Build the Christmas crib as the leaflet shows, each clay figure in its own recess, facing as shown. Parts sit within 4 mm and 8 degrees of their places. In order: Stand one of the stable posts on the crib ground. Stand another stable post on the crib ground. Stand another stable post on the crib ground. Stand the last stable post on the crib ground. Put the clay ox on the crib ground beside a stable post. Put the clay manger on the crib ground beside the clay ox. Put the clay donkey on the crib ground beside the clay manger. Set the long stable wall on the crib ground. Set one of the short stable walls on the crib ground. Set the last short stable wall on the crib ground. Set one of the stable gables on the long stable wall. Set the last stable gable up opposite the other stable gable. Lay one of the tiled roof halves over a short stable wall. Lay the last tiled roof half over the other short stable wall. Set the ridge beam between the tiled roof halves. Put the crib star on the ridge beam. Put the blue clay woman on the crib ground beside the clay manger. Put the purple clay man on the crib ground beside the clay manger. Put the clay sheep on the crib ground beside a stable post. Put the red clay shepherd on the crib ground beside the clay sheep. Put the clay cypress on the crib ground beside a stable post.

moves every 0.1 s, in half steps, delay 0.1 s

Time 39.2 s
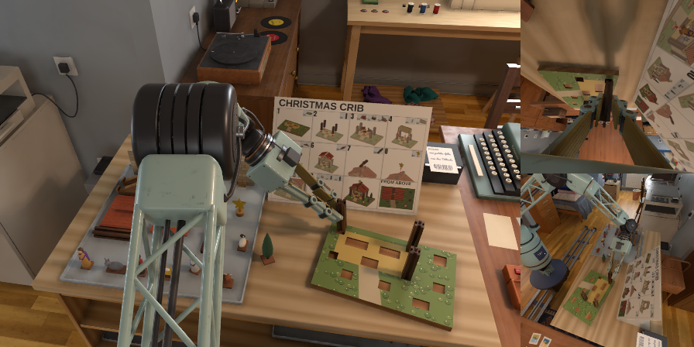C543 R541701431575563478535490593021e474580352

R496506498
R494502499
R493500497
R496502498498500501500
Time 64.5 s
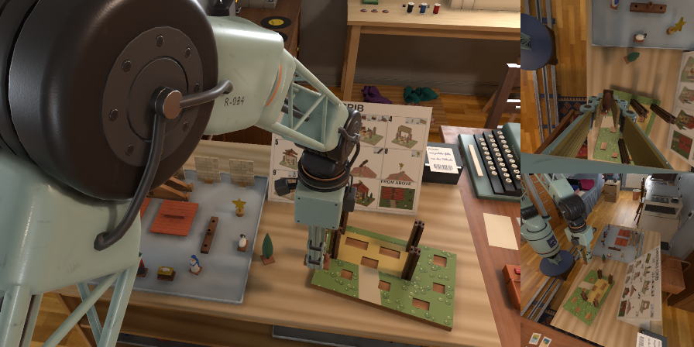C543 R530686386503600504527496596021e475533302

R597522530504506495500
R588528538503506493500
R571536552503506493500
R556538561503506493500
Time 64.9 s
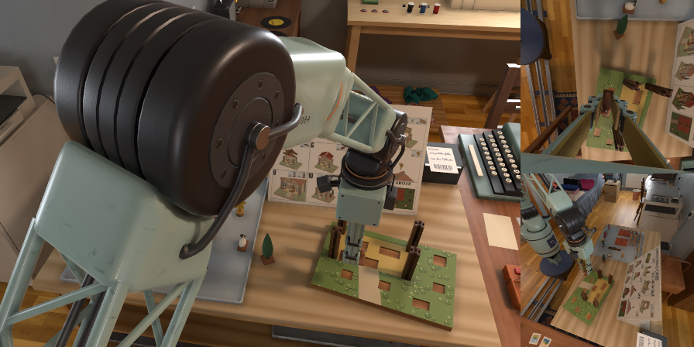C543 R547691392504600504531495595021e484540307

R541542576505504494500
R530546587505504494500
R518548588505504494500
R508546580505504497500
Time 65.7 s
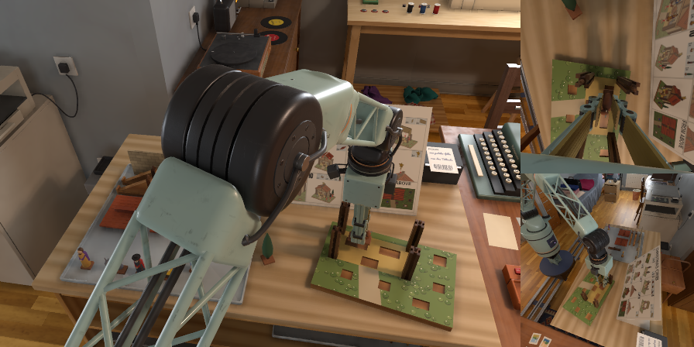C543 R555707418507600506535492593021e493564328

R497516502
hold
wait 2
R498504501
R498510501498502501500
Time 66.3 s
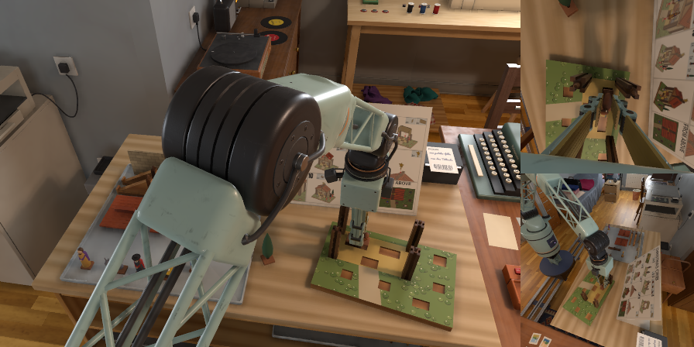C543 R555709419508599507535491593021e493565328

R498514501
R500514500
R497508500
R496504498
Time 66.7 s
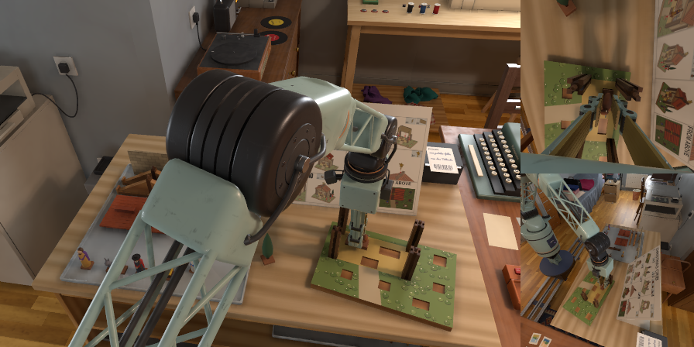C543 R555711419507600506536492593021e493566329

hold
R496502498
R497502500498500504500
R498504501493500507500
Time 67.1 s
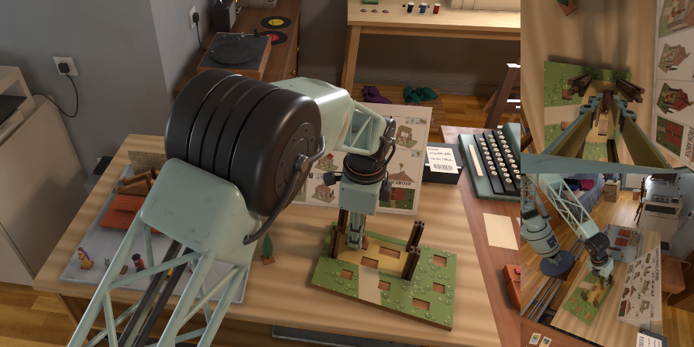C543 R554712418508599506536491593021e493566329

R501506502491500511500
R502510503491500511500
R502508503496500508500
R501506502
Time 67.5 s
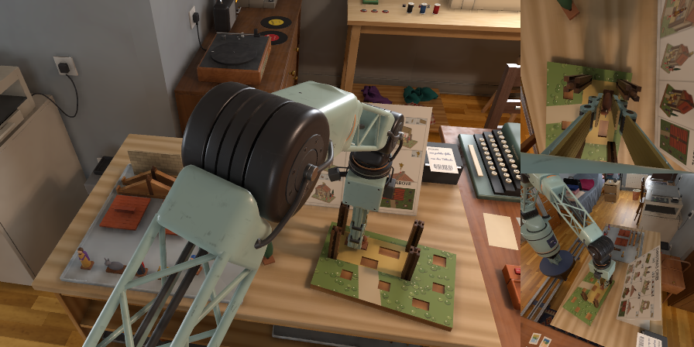C543 R555713419501600500536500593021e496572332

hold
hold
R500500500500500500514
hold
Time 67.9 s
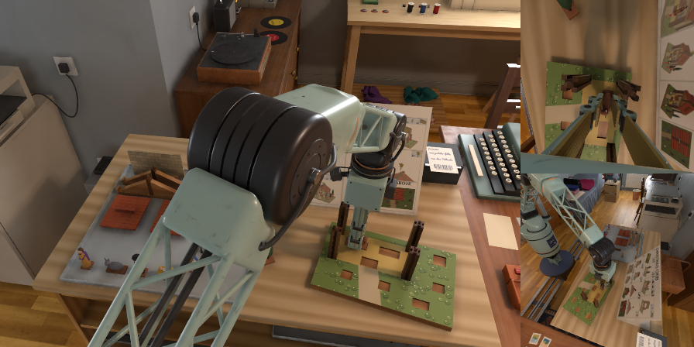C543 R555713419500600500536500593021e497573333

hold
hold
hold
R500488500
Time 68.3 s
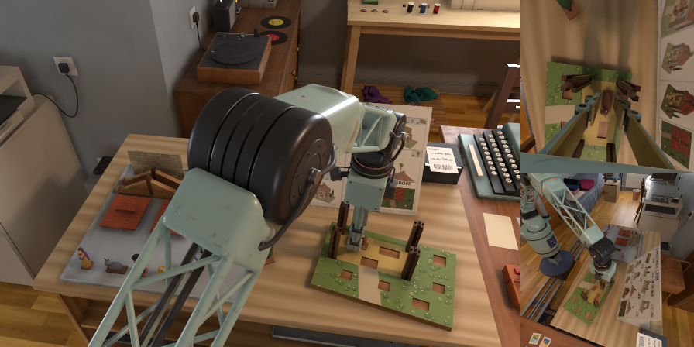C543 R555713419500600500536500593036e497573333

R500470500
R500444500
R500424497
R502410489
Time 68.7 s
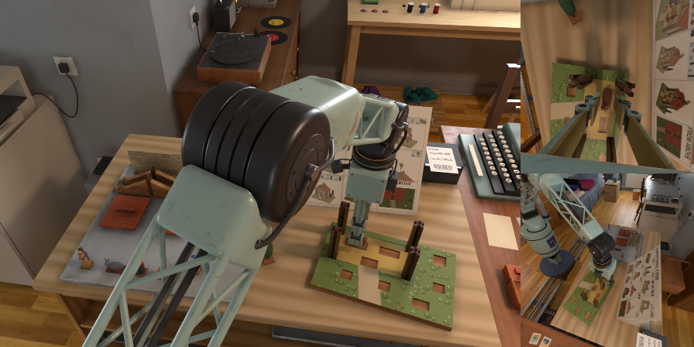C543 R555703419500600500536500593036e495569330

R504404478498500501504
R496408471
R484420470498498501500
R463432472498496501500
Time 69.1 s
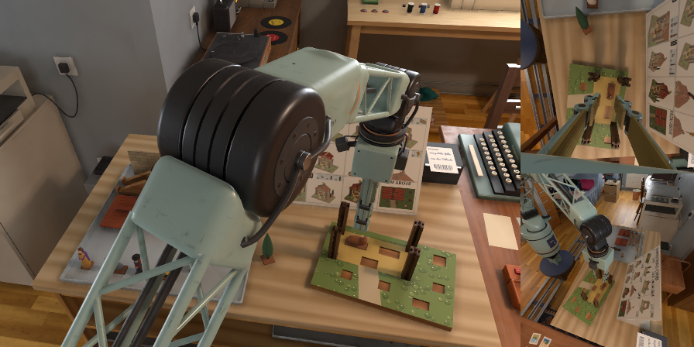C543 R554685414500600500536500593040e491558322

R447442474498496501500
R427450476498496501500
R411456478498496501500
R397464482498494501500
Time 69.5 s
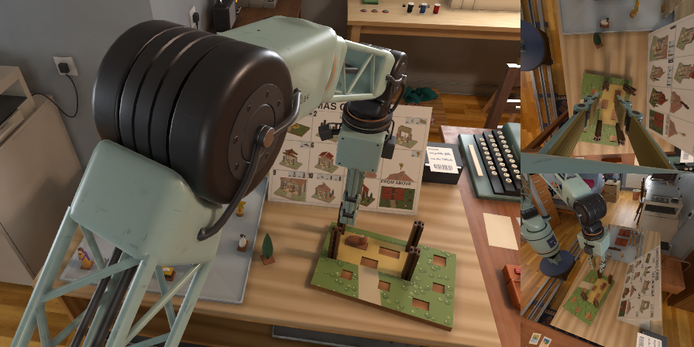C543 R540674408501600501533499594040e481545315

R389470485498494501500
R386478488497494502500
R386484488497494502500
R385492490498494504500
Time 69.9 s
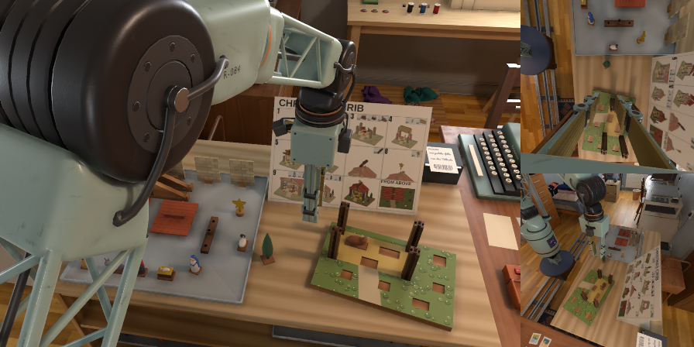C543 R520669406501600501529499596040e470537311

R385494490498494504500
R387500492498494504500
R387504492500494503500
R385510490500494503500
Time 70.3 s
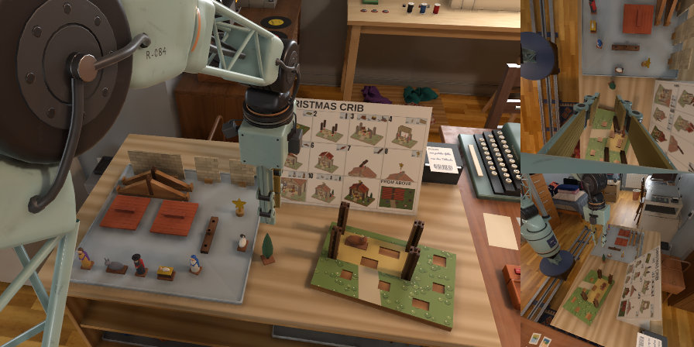C543 R494669403501600500525499597040e455529306

R387514492498494504500
R388520491498494504500
R388526491500494503500
R390532490500494503500
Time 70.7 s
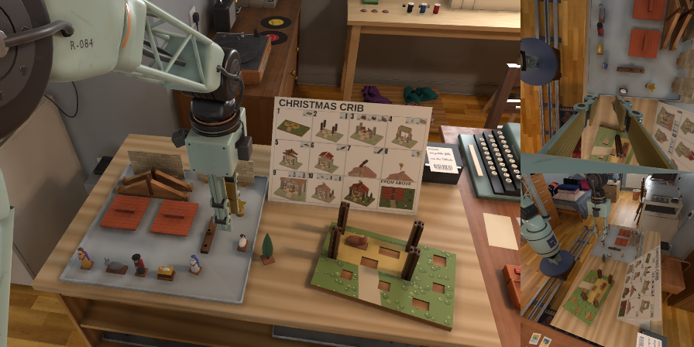C543 R474672402502600500521500598040e446526304

R393538490500494503500
R398548491499494506500
R400554490499496506500
R408564491501496504500
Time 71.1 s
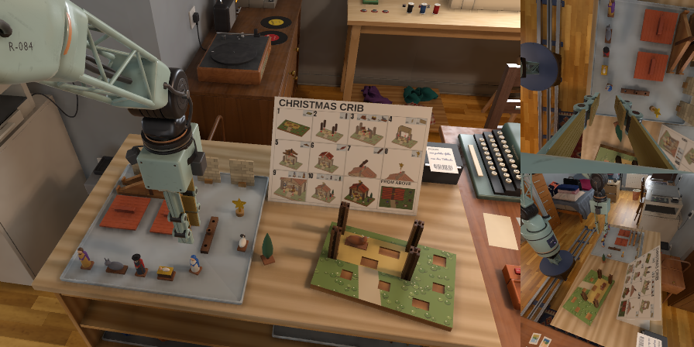C543 R452680399501600500517500599040e436525305

R418568492
R441568493
R460568496500500503500
R479560498
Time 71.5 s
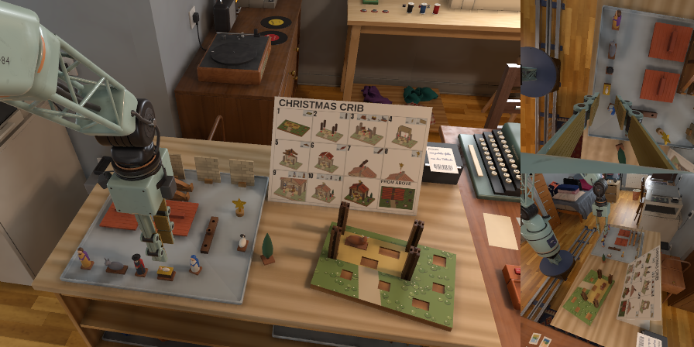C543 R436695398501600500516500599040e428529312

R492548499
R500528500
hold
hold
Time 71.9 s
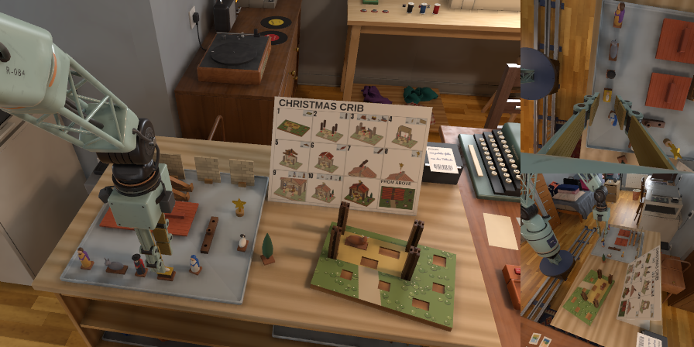C543 R435702397500600500516500599040e429532316

hold
R500514500
R500530500
R500548500
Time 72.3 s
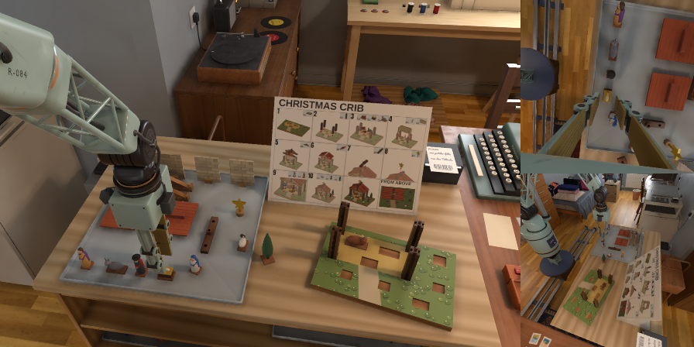C543 R435705398500600500516500599040e429533318

R500552500
R500544500501502502500
R500526500
R500514500
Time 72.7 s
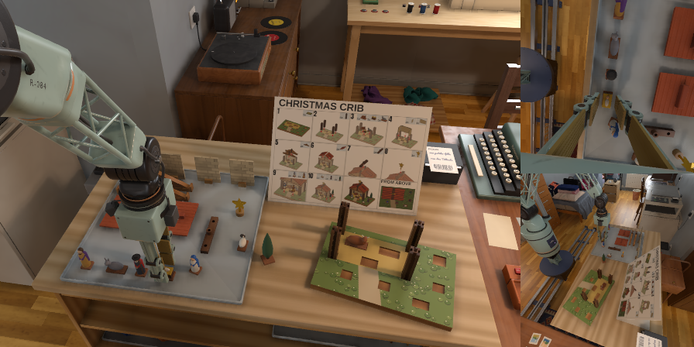C543 R435713398500600500517500599040e429537323

R500508500
R500504500
hold
R500500500500500500460
hold
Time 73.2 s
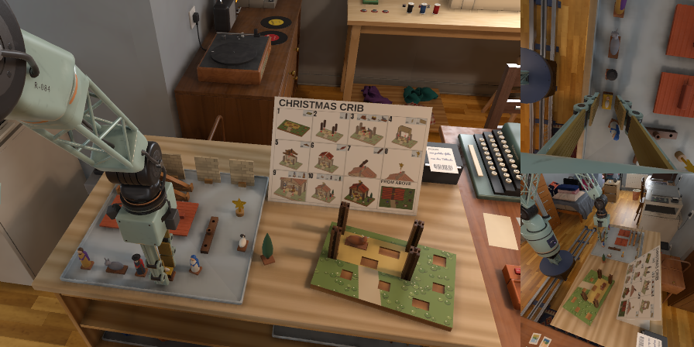C543 R435715398499600500517500599040e430538324

hold
hold
hold
hold
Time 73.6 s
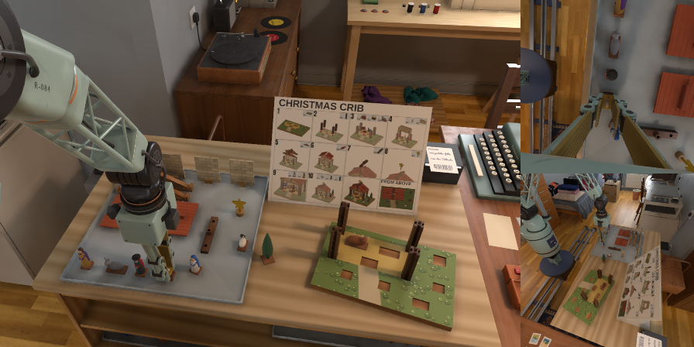C543 R435715397499600500517500599020e430538324

hold
R500492500
R500484500
R500472500
R500468500
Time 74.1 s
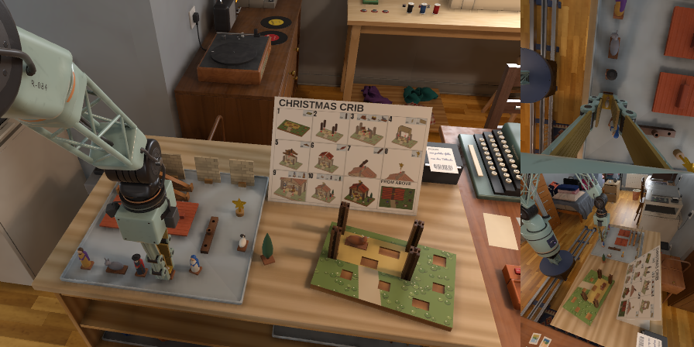C543 R435713398499600500517500599020e430537323

R500468500
R500476500
R500488500
hold
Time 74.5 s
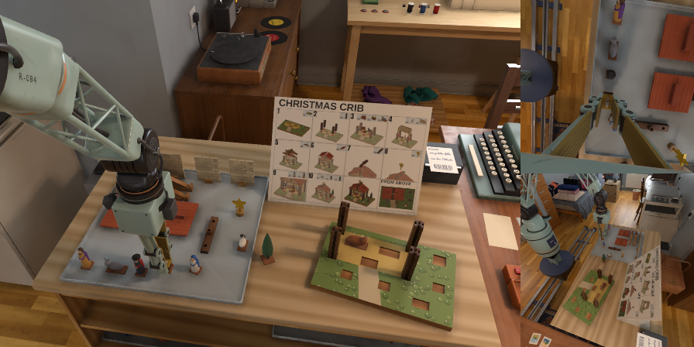C543 R435707398499600500517500599020e429534319

hold
hold
R502482499
R506464501
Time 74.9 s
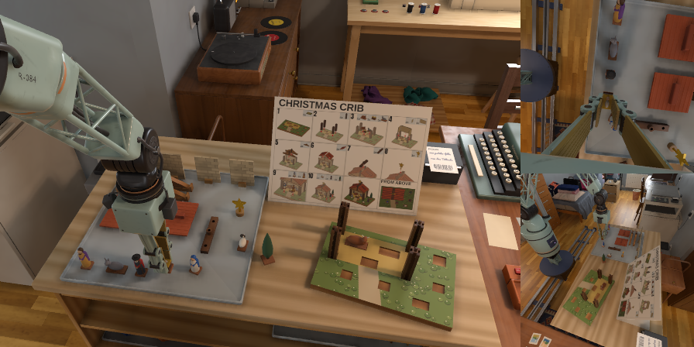C543 R435706398499600500517500599020e429534318

R517446500
R531442502
R550440504
R566446507
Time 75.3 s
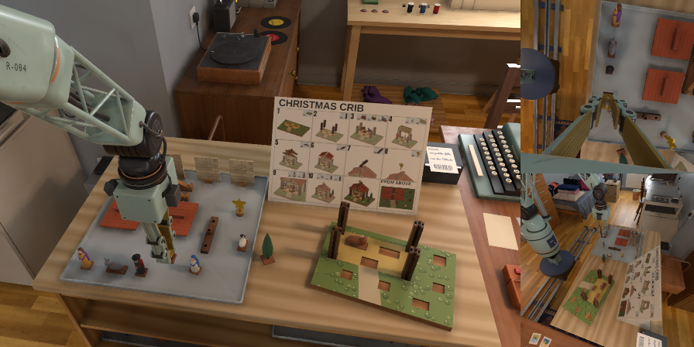C543 R441694398499600501517499599020e432529312

R586454508
R601458507497502500500
R608466504497506500500
R612472502497506500500
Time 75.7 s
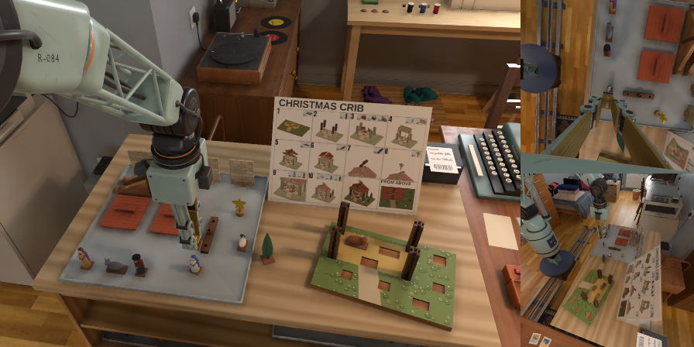C543 R458686399498600500517501598020e439528309

R612476499500506500500
R611478497500506500500
R609478491497506500500
R611474487497506500500
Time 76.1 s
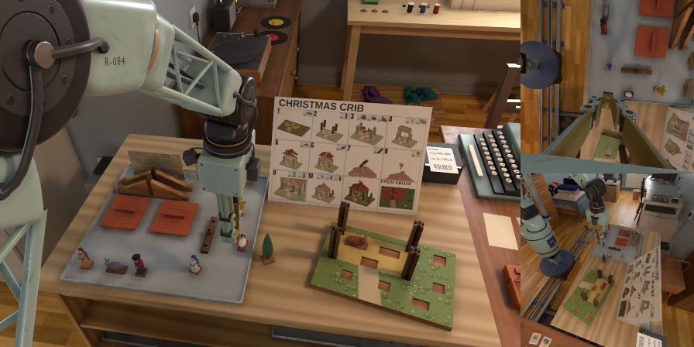C543 R483680399495600499522502597020e453530308

R611474483
R610474479499504498500
R607478478497506500500
R609480477497506500500
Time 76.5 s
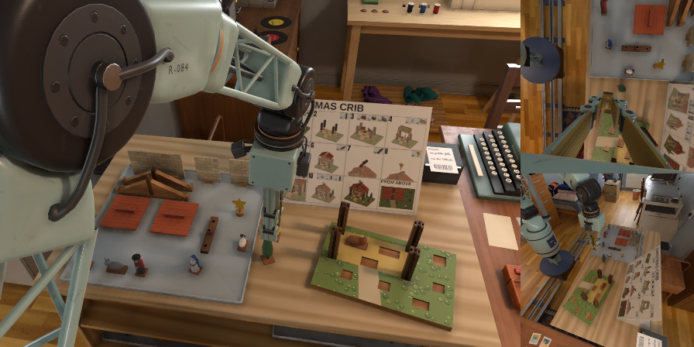C543 R506675395494600498526504597020e465532305

R611488483497506500500
R611494490497506500500
R611508505497506500500
R610518513497506500500
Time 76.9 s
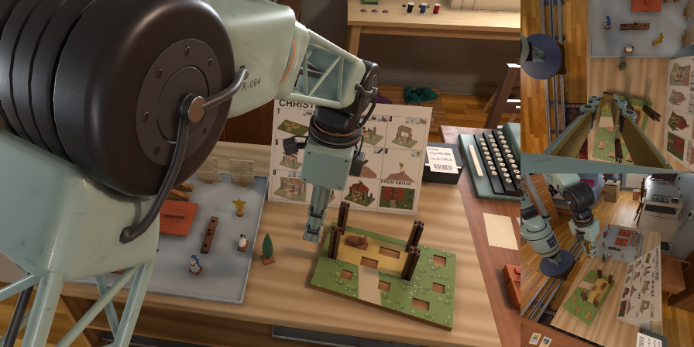C543 R526673393492600496529506596020e474535306

R605530524
R601544532499504498500
R589558535499506498500
R580572534499506498500
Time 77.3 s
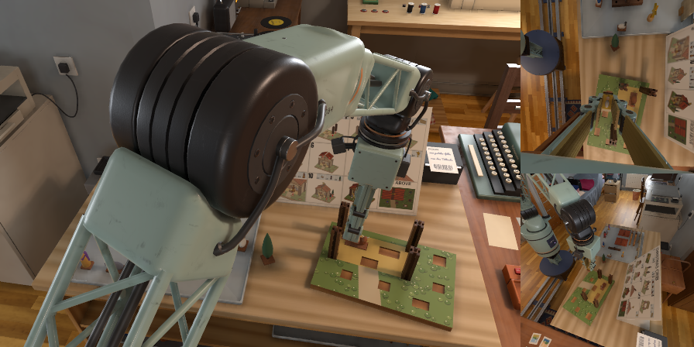C543 R547679397490599494532509594020e489548313

R564582531500504497500
R550590526500504497500
R532592517
R518586512
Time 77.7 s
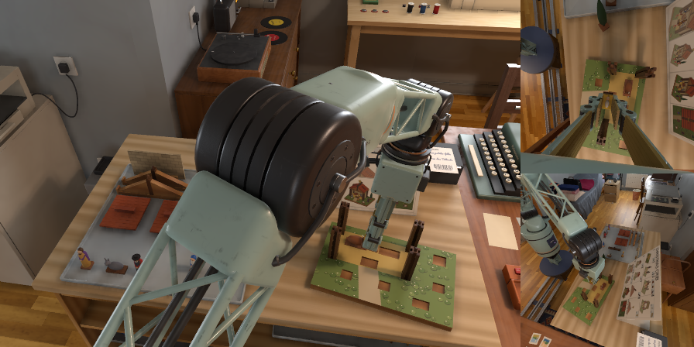C543 R560696403489599493535511593020e501565322

R506568508
R501548504
R498526501
hold
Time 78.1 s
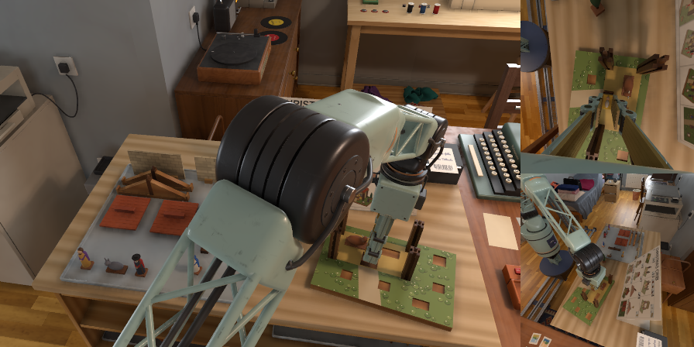C543 R561709404490599493535510593020e505572326

hold
hold
hold
R497504500
R497508500
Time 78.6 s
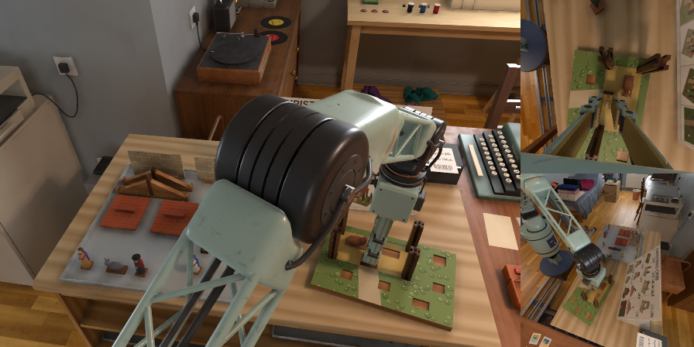C543 R561709404490599494535509593020e504572326

R497512500500502500500
R498512501
R501508502
R503504500
